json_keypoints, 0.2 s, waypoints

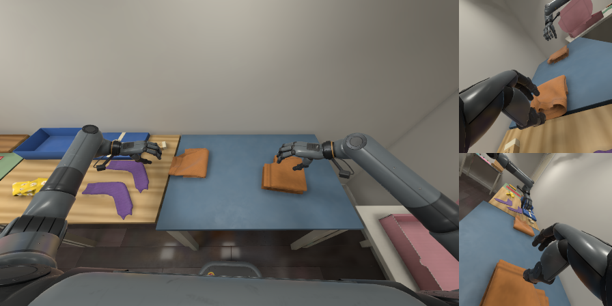R 500 -220 960, 11 32 -94, 32 88 34, 55, tips 17 11 123, 27 83 125, 6 83 124, -16 83 121. L 557 375 890, 14 -40 -91, -32 85 -42, 39, tips 17 -19 123, 26 -75 125, 6 -75 125, -15 -75 121. Base. Head 2 50. Camera 128 3 1460, 64 2 -77, 3 -100 0
{"right": {"points": [486.5, -258.5, 1072.8, 487.9, -253.7, 947.2, 512.2, -187.0, 972.5], "thumb": [17.1, 10.9, 123.4], "index": [26.8, 82.6, 124.7], "middle": [5.6, 82.9, 124.3], "ring": [-15.9, 83.3, 120.7]}, "left": {"points": [539.6, 422.5, 998.8, 547.4, 399.8, 877.6, 566.4, 349.6, 902.7], "thumb": [16.7, -19.1, 123.3], "index": [26.1, -74.7, 124.5], "middle": [5.6, -75.0, 124.7], "ring": [-15.1, -75.1, 120.8]}, "base": [0.0, 0.0, 0.000], "head": [0.034, 0.872]}

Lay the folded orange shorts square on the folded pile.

{"right": {"points": [497.8, -227.5, 1080.5, 499.1, -225.0, 954.7, 521.1, -156.8, 979.0], "thumb": [16.3, 11.4, 123.4], "index": [26.8, 83.3, 124.7], "middle": [5.6, 83.5, 124.3], "ring": [-15.7, 83.0, 120.8]}, "left": {"points": [538.8, 423.4, 998.2, 547.5, 399.8, 877.3, 565.8, 349.8, 902.8], "thumb": [16.9, -19.4, 123.4], "index": [25.7, -74.2, 124.5], "middle": [5.6, -74.5, 124.6], "ring": [-14.8, -74.8, 120.8]}, "head": [0.029, 0.871]}
